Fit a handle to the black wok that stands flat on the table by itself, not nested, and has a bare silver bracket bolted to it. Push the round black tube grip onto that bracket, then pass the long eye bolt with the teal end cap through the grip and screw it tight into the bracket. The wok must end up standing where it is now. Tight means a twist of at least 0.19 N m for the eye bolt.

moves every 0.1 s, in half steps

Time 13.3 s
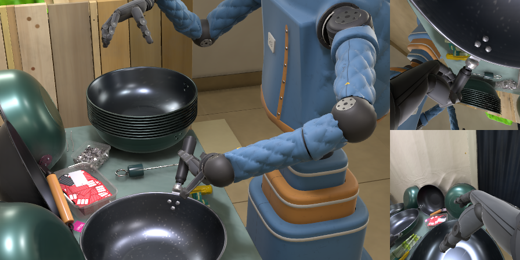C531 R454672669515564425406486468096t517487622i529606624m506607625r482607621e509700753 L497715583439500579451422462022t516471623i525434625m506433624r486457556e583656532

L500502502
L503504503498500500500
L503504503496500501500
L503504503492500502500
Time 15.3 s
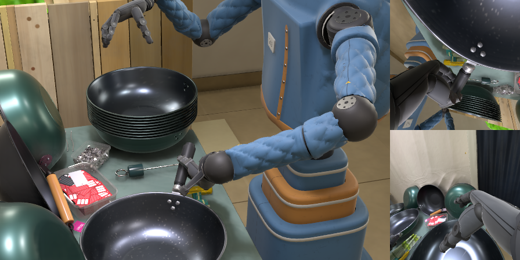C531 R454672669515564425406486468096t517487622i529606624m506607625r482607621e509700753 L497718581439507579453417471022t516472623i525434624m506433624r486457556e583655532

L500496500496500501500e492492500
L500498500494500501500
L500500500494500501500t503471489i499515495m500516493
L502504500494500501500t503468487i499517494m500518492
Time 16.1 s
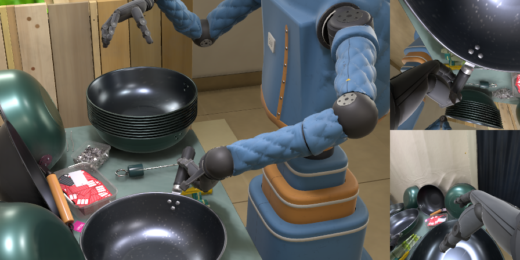C531 R454672669515564425406486468096t517487622i529606624m506607625r482607621e509700753 L496720580438513578456413479022t515472623i525435624m506433624r486457556e583653532

L500502502494500501500t503475491
Lt504473490i499514496m500516493
L502498500t504474491i499513496
Lt504475491m500515494
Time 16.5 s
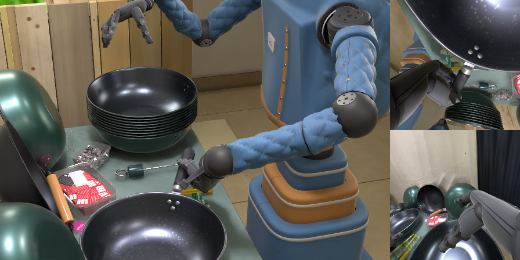C531 R454672669515564425406486468096t517487622i529606624m506607625r482607621e509700753 L496721581438515577456412482022t515472623i525435624m506433624r486457556e583653532

Lt503479493i499510497m500512495
Lt501493498i500503499m500504498
Lt500501500i500499500m500499500
Lt500501500i500499500m500499500
Lt500501500i500498500m500498500
Lt500502500i500498500m500498500
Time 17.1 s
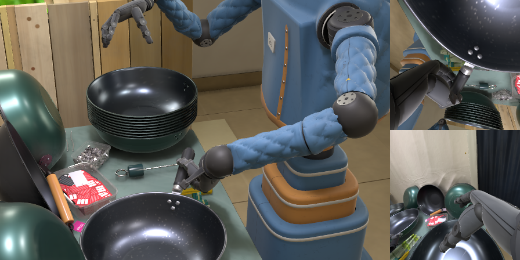C531 R454672669515564425406486468096t517487622i529606624m506607625r482607621e509700753 L496721580438515577456412482027t515474623i525432625m506430624r486457556e583653532

Lt500506500i501494500m500494500r500501502
L502496501t501510500i501491500m500491500r500502505
Lr500503506
Lt501505500r500502507
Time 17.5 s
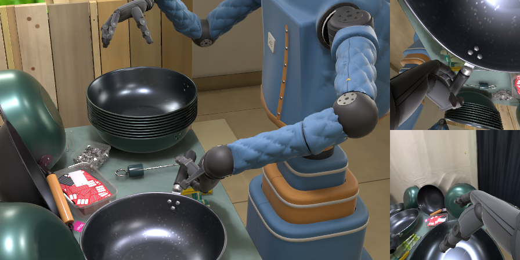C531 R454672669515564425406486468096t517487622i529606624m506607625r482607621e509700753 L496721580438515577456412482044t516483623i526423625m506422624r487459561e583653532

Lm500499500r500501505
Lm500501500r500500504
L506496499t501500500
L523494476
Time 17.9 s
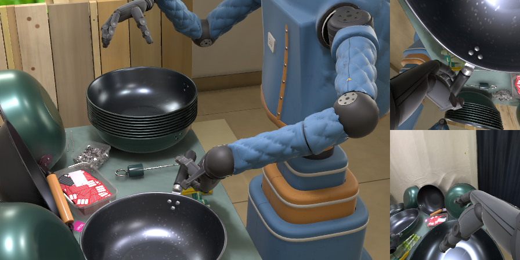C531 R454672669515564425406486468096t517487622i529606624m506607625r482607621e509700753 L497720580438515577456412482045t516484623i526423625m506422624r487460566e584653532

L540492453500498500500
R502496501 L545486449502492493500
L537480460504486484500
L520478481505480478500
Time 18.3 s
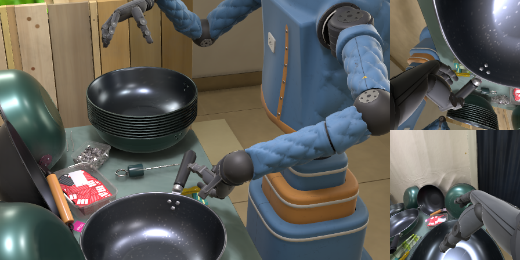C531 R454671669515564425406486468096t517487622i529606624m506607625r482607621e509700753 L505718569434518572451416476045t517484623i526423625m506422624r487460566e593651531

L507480496504478474500
L501478504503476472500
L498478507505476472500
L498480509506476474500
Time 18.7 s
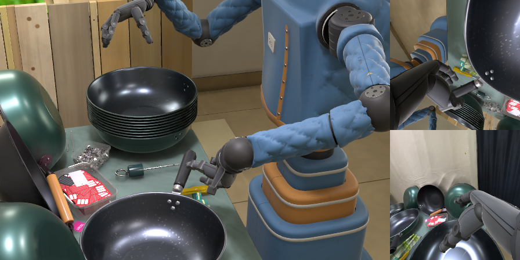C531 R454671669515564425406486468096t517487622i529606624m506607625r482607621e509700753 L505715569427529562441427465045t517484623i526423625m506422624r487460566e595648530

L498480509504476474500
L496478509504476474500
L496478509505476472500
L497480511505476472500
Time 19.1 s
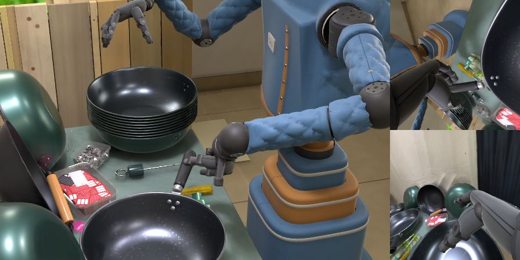C531 R454671669515564425406486468096t517487622i529606624m506607625r482607621e509700753 L504711570424545547435444449045t517484623i526423625m506422624r487460566e595647530

L494480510506474474500
L492482510506474474500
L491480513506476474500e473484501
L489482513504476474500e471484501
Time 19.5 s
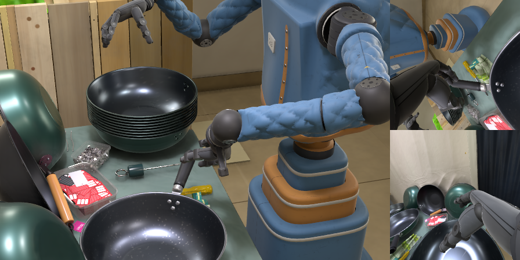C531 R454672669515564425406486468096t517487622i529606624m506607625r482607621e509700753 L502707572427559535436459434045t517484623i526423625m506422624r487460566e592644530

L487482514504476474500
L484484518505476472500
L479486522505476472500
L470492528506476474500
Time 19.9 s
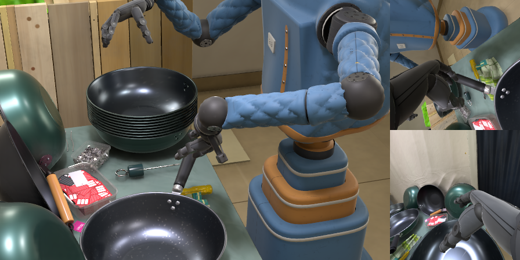C531 R454671669515564425406486468096t517487622i529606624m506607625r482607621e508700753 L498706575434571525442473423045t517484623i526423625m506422624r487460566e584642531

L461496535506476474500
L455498540504474474500
L451500541504474474500
L451500541506476474500
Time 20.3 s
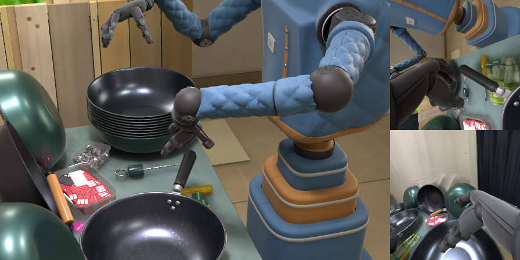C531 R454671669515564425406486468096t517487622i529606624m506607625r482607621e508700753 L487706584448584516455489411045t517484623i526423625m506422624r487460566e570640535

L449500544506476474500
L449500544504476474500
L451502541504476474500
L454506538504476474500
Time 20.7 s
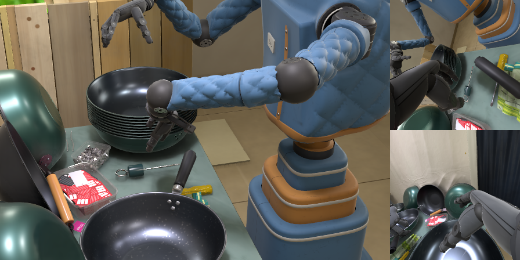C531 R454671669515564425406486468096t517487622i529606624m506607625r482607621e508700753 L476708593464593511471500404045t517484623i526423625m506422624r487460566e554639542

L457510536506476474500
L463514532506474474500
L466516527504474474500
L469520524504476474500
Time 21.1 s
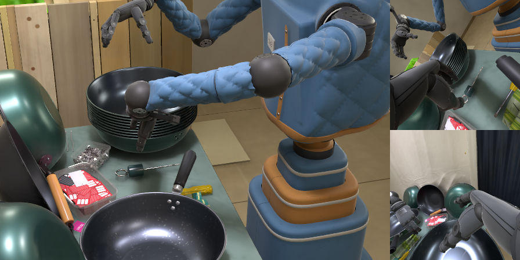C531 R454671669515564425406486468096t517487622i529606624m506607625r482607621e508700753 L469711599480598509489507401045t517484623i526423625m506422624r487460566e541641552

L472524521504476474500
L474528519504476474500
L478530518506476474500
L480530518504476476500
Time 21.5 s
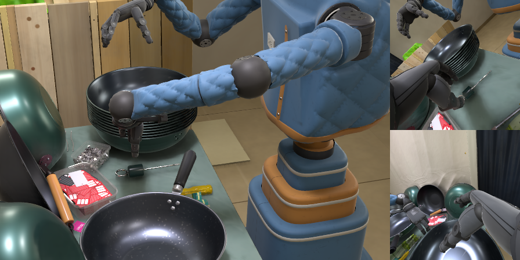C531 R454672669515564425406486468096t517487622i529606624m506607625r482607621e508700753 L463719604502599512512511401045t517484623i526423625m506422624r487460566e532647561

L481528515504476476500
L485524512503480481500
L490518509502486485500
L495506505502492491500
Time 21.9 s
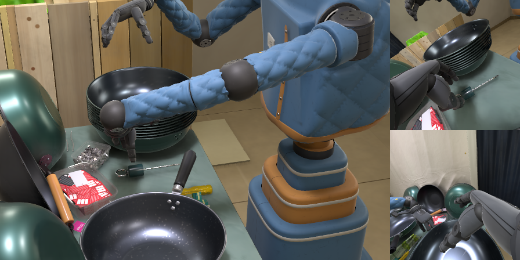C531 R454671669515564425406486468096t517487622i529606624m506607625r482607621e508700753 L459724606514598515526511404045t517484623i526423625m506422624r487460566e527653570

hold
hold
L504496501499500502500
hold
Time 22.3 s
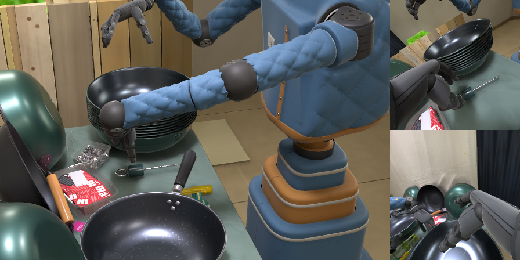C531 R454671669515564425406486468096t517487622i529606624m506607625r482607621e508700753 L459724606514598515527511404045t517484623i526423625m506422624r487460566e527654571

hold
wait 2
L504498499
L503498497
hold
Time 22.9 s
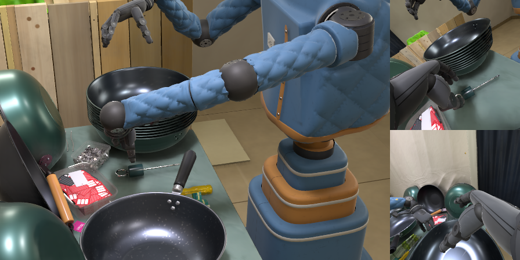C531 R454672669515564425406486468096t517487622i529606624m506607625r482607621e508700753 L459724606514598515527511404045t517484623i526423625m506422624r487460566e527654571

hold
hold
L507528504504500501500
L508560506507500502500
L509568512
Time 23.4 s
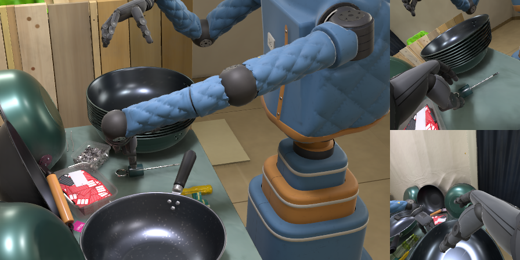C531 R454671669515564425406486468096t517487622i529606624m506607625r482607621e508700753 L460731607513598517527513405045t517484623i526423625m506422624r487460566e527659573

L508556516
L511542518
L510530516
L507522513
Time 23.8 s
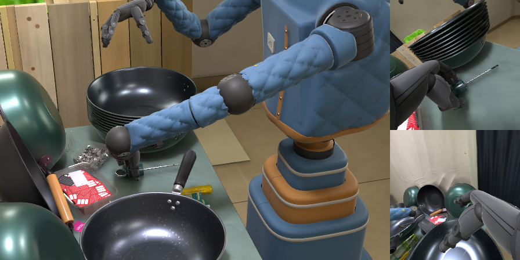C531 R454671669515564425406486468096t517487622i529606624m506607625r482607621e508700753 L461742610513598518527514405045t517484623i526423625m506422624r487460566e526666578

L505516511
L506508507
hold
L507504502502500500500t500499501
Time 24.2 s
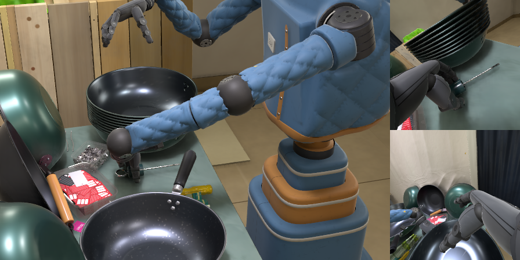C531 R454671669515564425406485468096t517487622i529606624m506607625r482607621e508700753 L461744611513598517527513405046t517485623i526423625m506422624r487460566e526668579

hold
Lt499499501
Lt499497500i500503500m500502500
L507506502t499492500i499508500m500508500
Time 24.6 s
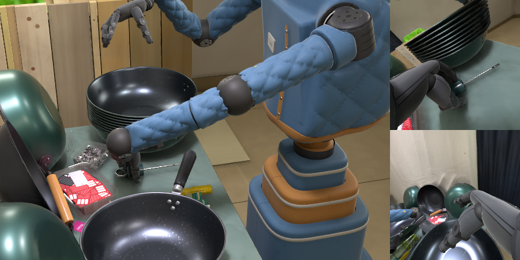C531 R454671669515564425406486468096t517487622i529606624m506607625r482607621e508700753 L461743611513598517527513405044t517484624i526424625m506423624r487460566e526668579

Lt500488500i499512500m500511500
Lt499488500i499512500m500511500
Lt499488500i500498500m500510500
Lt499499499i500498500m500499500
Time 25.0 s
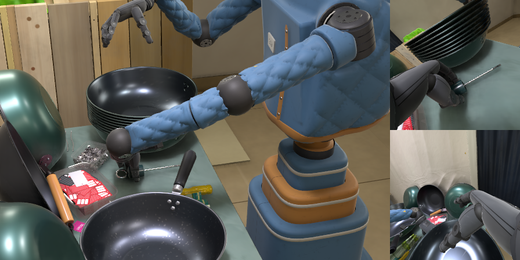C531 R454671669515564425406486468096t517487622i529606624m506607625r482607621e508700753 L461743611513598517527513405030t517479625i526431625m506434625r487460566e526668579

Lt501484496i499509498m500505498r500500499
Lt502469489i499518495m500513494r500500497
Lt504459483i498522492m500519491
Lr500500497
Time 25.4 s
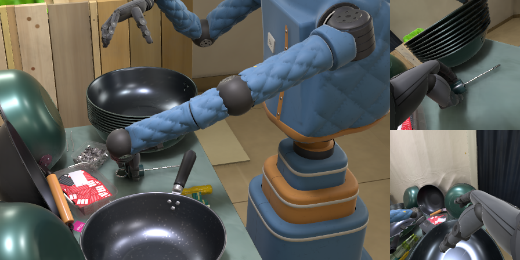C531 R454671669515564425406486468096t517487622i529606624m506607625r482607621e508700753 L461744611513598518527513405026t517476623i525433625m506434624r487459564e526668580

Li498522492m500519491r500500497
Lt505461484
Lr500500497
L507500502
L512486491r500499497
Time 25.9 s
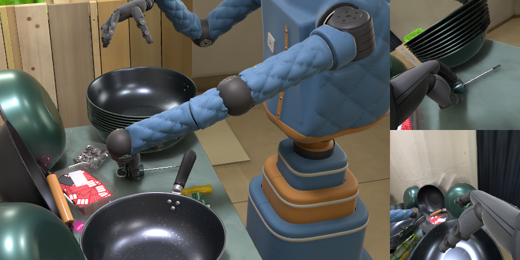C531 R454672669515564425406486468096t517487622i529606624m506607625r482607621e508700753 L461744611513598518527514405026t517476623i525433625m506434624r487459560e526668579

L520468481
L532456473e522456439
L546458478t504467488i498519494m500516493r500499498
L544466485t503472491i499516495m500513495
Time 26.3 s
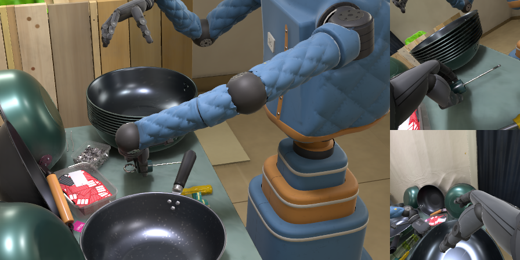C531 R454671669515564425406485468096t517487622i529606624m506607625r482607621e509700753 L469736606513598518527514405026t517476623i525433625m506434624r487458557e531659566

L531476490t504468489i499518495m500515494r500499499
L516486496t504469489r500499499
Lt504472491i499516495m500514495
hold
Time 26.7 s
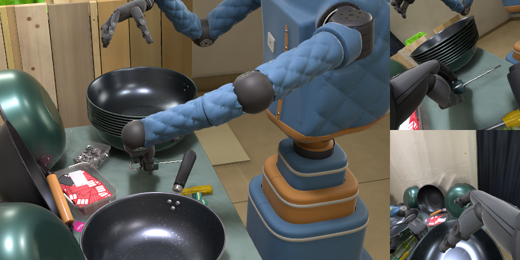C531 R454672669515564425406486468096t517487622i529606624m506607625r482607621e509700753 L471734605513597518527514405026t517476623i525433625m506434624r486457556e534656561

hold
hold
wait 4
R502494501 L502494501
R502482501e500480506 L502480501e500496508
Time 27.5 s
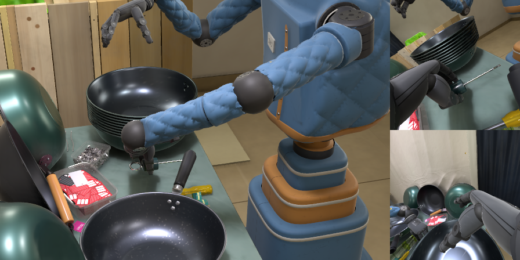C531 R454671669515564425406486468096t517487622i529606624m506607625r482607621e508700753 L471734605513597518527514405026t517476623i525433625m506434624r486457556e534656561

R504464501e501458512 L502464500e505484511
R505450503e501446510 L502452500e505476513
R504446501e498444507 L504446501e507472513
R502450500e499446504 L502448501e505470513
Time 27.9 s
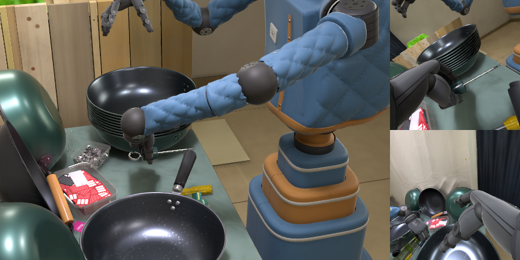C531 R455662669515564425406486468096t517487622i529606624m506607625r482607621e508689756 L471724605513597518527514405026t517476623i525433625m506434624r486457556e537650562

R500456500e503452503 L502456500e502472516
R500462502e505456503 L502462501e501474518
R502462501e507458502 L502462501e501474518
R502462500e504456501 L502460501e501474518
